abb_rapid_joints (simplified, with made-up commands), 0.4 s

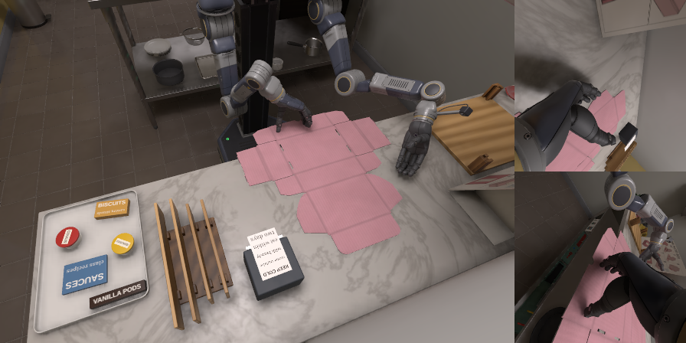R joints -6 28 -6 115 37 -109 -63, 427 -41 837, 37 0 -93, 0 100 0, 92, tips 15 -6 124, 21 100 125, 4 100 125, -12 101 122, -28 99 105. L joints 11 57 17 54 39 -82 86, 726 216 904, 47 -88 3, -41 -18 89, 88, tips 14 5 124, 21 -98 125, 4 -98 125, -13 -98 122, -27 -97 106. Torso joints 440. Base. Camera 1029 -406 1567, -52 20 -83, 33 94 3
T_ROB_R: MoveAbsJ [-6.2,27.6,-5.8,115.3,36.7,-108.7,-62.8], v10, fine, tool0;
T_ROB_R: g_MoveTo 91.7;
T_ROB_R: Set_thumb [15.1,-6.3,124.5];
T_ROB_R: Set_index [21.0,100.3,125.4];
T_ROB_R: Set_middle [4.1,100.4,125.0];
T_ROB_R: Set_ring [-12.5,100.6,121.8];
T_ROB_R: Set_little [-27.7,98.6,105.4];
T_ROB_L: MoveAbsJ [10.6,56.9,16.9,53.6,39.0,-82.1,85.6], v10, fine, tool0;
T_ROB_L: g_MoveTo 87.8;
T_ROB_L: Set_thumb [14.5,4.6,124.1];
T_ROB_L: Set_index [21.1,-98.2,125.4];
T_ROB_L: Set_middle [4.0,-98.2,125.4];
T_ROB_L: Set_ring [-12.5,-98.5,122.0];
T_ROB_L: Set_little [-27.4,-97.2,106.0];
Set_torso [439.5];
Set_base [0.0,0.0,0.0];

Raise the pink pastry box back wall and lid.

T_ROB_R: MoveAbsJ [-5.7,24.3,-6.1,114.7,35.9,-105.7,-65.3], v50, fine, tool0;
T_ROB_R: g_MoveTo 91.3;
T_ROB_R: Set_thumb [14.6,-6.9,124.2];
T_ROB_R: Set_index [21.1,100.6,125.6];
T_ROB_R: Set_middle [4.1,100.2,125.0];
T_ROB_R: Set_ring [-12.4,100.8,121.8];
T_ROB_R: Set_little [-27.4,100.4,104.9];
T_ROB_L: MoveAbsJ [8.1,54.4,17.6,56.4,38.3,-78.1,99.2], v40, fine, tool0;
T_ROB_L: g_MoveTo 87.9;
T_ROB_L: Set_thumb [14.5,4.5,124.1];
T_ROB_L: Set_index [21.0,-97.8,125.1];
T_ROB_L: Set_middle [4.0,-98.0,125.4];
T_ROB_L: Set_ring [-12.5,-98.7,122.0];
T_ROB_L: Set_little [-27.5,-98.3,105.5];
Set_base [0.1,0.1,0.0];
